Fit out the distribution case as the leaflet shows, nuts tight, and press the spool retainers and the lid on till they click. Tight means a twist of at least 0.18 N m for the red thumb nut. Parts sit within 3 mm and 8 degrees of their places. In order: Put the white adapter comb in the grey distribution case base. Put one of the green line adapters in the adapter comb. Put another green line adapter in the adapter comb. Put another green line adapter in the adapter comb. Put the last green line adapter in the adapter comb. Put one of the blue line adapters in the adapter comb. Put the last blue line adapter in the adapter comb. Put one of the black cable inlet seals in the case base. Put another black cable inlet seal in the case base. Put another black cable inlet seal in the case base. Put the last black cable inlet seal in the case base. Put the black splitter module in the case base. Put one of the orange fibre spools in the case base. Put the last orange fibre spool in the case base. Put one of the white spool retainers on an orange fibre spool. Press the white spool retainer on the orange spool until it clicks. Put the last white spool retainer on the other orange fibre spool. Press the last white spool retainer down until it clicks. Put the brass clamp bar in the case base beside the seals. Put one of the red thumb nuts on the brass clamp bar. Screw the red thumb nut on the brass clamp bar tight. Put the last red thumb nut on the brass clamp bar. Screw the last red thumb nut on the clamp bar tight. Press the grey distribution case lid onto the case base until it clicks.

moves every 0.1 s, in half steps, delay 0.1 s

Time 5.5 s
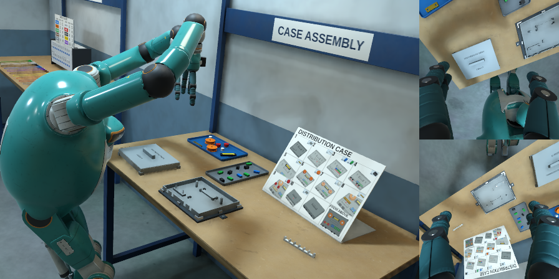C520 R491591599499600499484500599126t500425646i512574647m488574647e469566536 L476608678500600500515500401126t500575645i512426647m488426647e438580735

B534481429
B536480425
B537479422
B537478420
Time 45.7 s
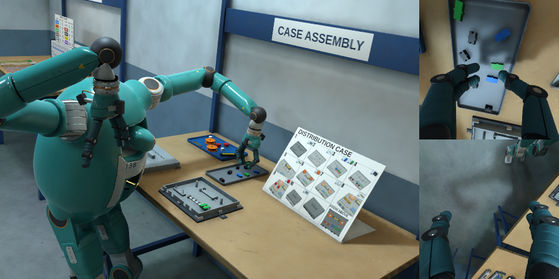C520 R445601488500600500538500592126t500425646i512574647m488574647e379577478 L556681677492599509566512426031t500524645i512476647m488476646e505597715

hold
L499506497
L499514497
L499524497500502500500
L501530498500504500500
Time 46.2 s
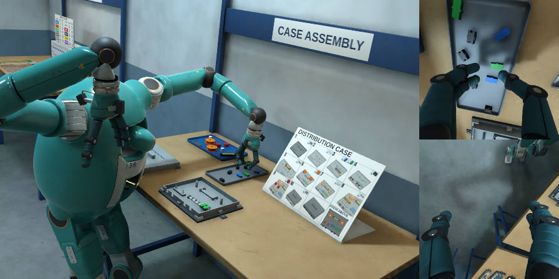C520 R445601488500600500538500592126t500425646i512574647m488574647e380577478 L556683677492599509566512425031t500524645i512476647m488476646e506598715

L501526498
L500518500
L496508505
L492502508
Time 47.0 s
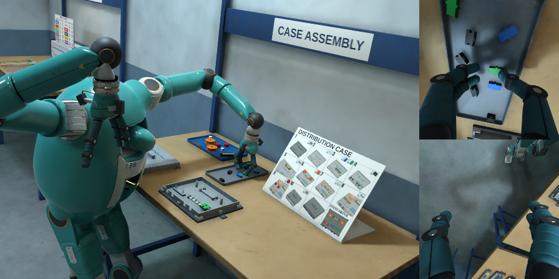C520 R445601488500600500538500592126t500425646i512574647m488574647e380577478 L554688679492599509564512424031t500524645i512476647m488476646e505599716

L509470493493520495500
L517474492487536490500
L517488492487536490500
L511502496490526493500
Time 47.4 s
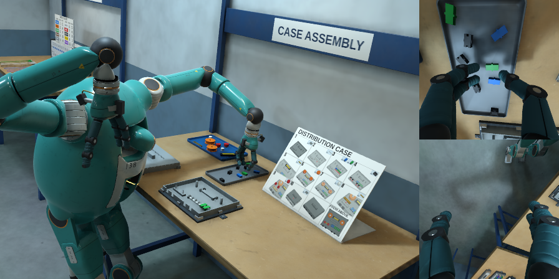C520 R445601488500600500538500592126t500425646i512574647m488574647e379577478 L557682678498600503550504414032t500525646i512476647m488476646e502596718

L506506496494514498500
L503502499t500499499
hold
hold
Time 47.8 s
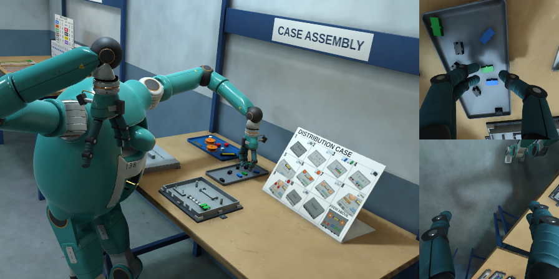C520 R445601488500600500538500592126t500425646i512574647m488574647e380577478 L558683677500600500542500409031t500524645i512476647m488476646e502596719

L499506502
L498514504498502499500
L497526503
L497532503
L499528502
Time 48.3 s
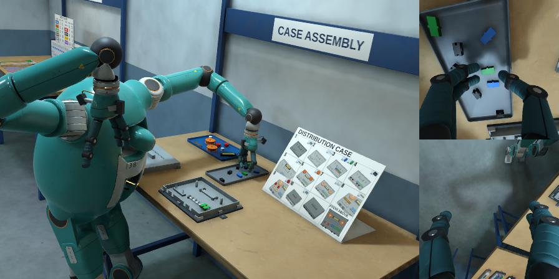C520 R445601488500600500538500592126t500425646i512574647m488574647e380577478 L557686678500600499542499409031t500524645i512476647m488476646e502597719

L502518501
L500510500
hold
L500500500
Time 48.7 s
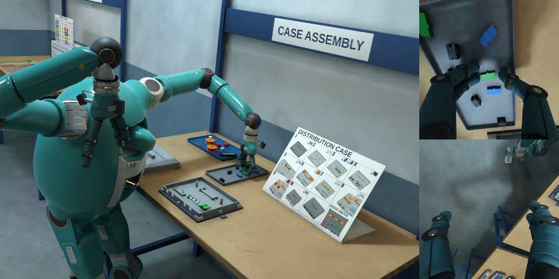C520 R445601488500600500538500592126t500425646i512574647m488574647e380577478 L557691678500600499542499409031t500524645i512476646m488476646e503599718

hold
Lt500497500i500504500m500503500
Lt500496500i500505500m500504500
hold
Lt500496500i500504500m500504500
Lt500500501i500501500m500499500
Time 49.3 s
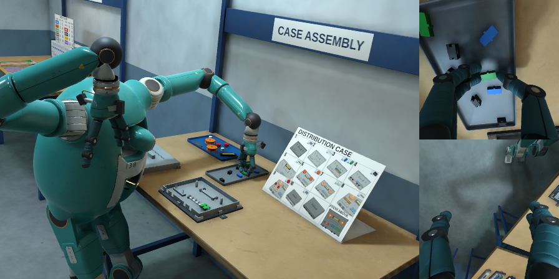C520 R445601488500600500538500592126t500425646i512574647m488574647e380577478 L557691678500600499542499409024t500521645i512481646m488480646e503599718

Lt500497499i500502499m500502499
L500498500t500495498i500503499m500504499
L497480497500498500500
L492462488500494500500i500503499m500505499
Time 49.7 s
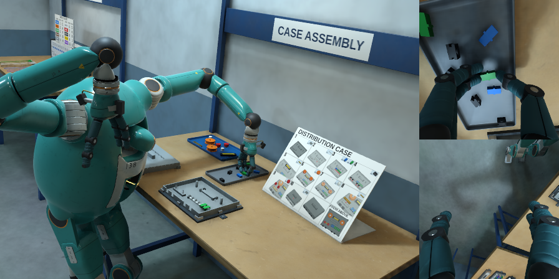C520 R445601488500600500538500592126t500425646i512574647m488574647e380577478 L557690678500600499542499409021t500519645i512483646m488480646e502599719

L474456458500478500500
L454462426500460500500m500506499e507482490
L442472403500448500500
L439480395500444500500
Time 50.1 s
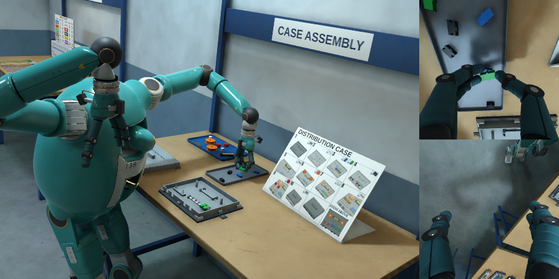C520 R445600488500600500538500592126t500425646i512574647m488574647e379577478 L550681666501600500560499420019t500519645i512485645m488480646e503595717

L435488394499444502500
L437490394499442502500
L435494394499442502500
L435496393500442500500e549516436
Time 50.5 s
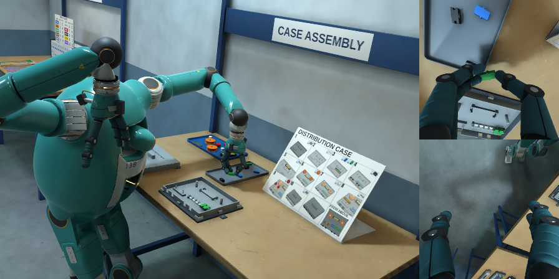C520 R445601488500600500538500592126t500425646i512574647m488574647e379577478 L536678643500600500588500452019t500519645i512485645m488480647e511599709

L435498394499442502500
L437500394499442502500
L434506395499442502500
L437506394499442502500
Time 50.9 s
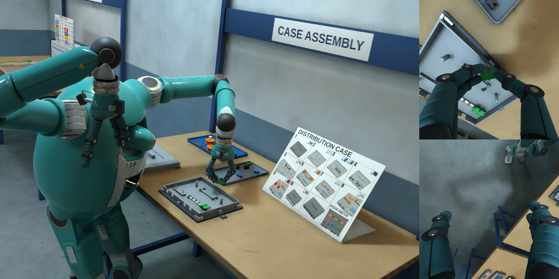C520 R445601488500600500538500592126t500425646i512574647m488574647e379577478 L522678620500600500600500492019t500519645i512485645m488480647e522604691

L438510397499444502500e536528391
L446514409500450500500e526524398
L459518434500462500500
L475518461498478499500
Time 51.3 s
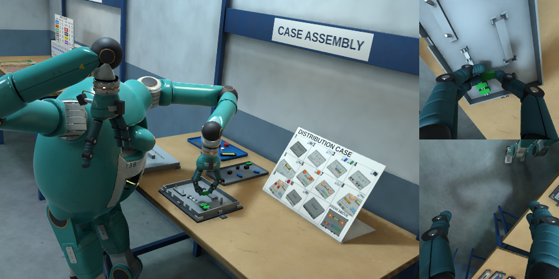C520 R445601487499600500538500592126t500425646i512574647m488574647e380577478 L509681600499600501595500530019t500519645i512485645m488480647e528610670

L489512484497490501500
L498504495
hold
L500500500500500500500
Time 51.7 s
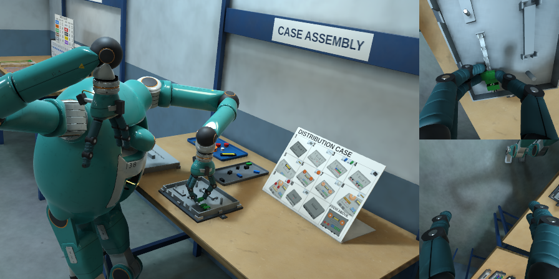C520 R445600488500600500538500592126t500425646i512574647m488574647e379577478 L507683596499600500593501537019t500519645i512485645m488480647e528611668

hold
hold
hold
L502502501496502498500
L504506502494504498500
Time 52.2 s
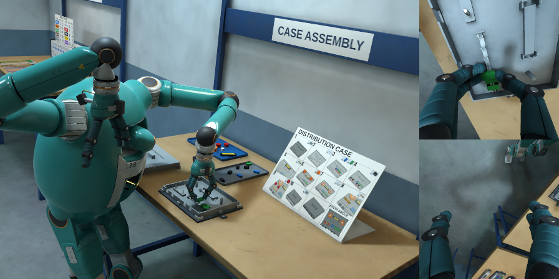C520 R445601488500600500538500592126t500425646i512574647m488574647e379577478 L507683596500600499593501536019t500519645i512485645m488480647e528612668

L504512502
L502516501498500499500
L500518500t500497500m500507498
L500514500
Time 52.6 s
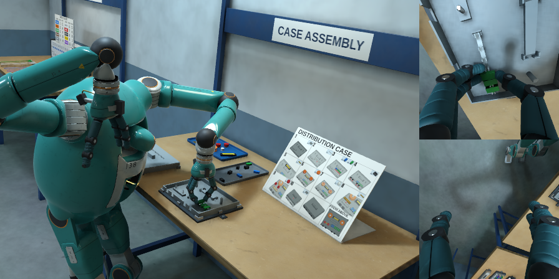C520 R445601488500600500538500592126t500425646i512574647m488574647e379577478 L507686596500600497593501535019t500519645i512485645m488480647e527613669

L500508500
hold
hold
Lt500498499m500503499
L500500500t500499500m500500501
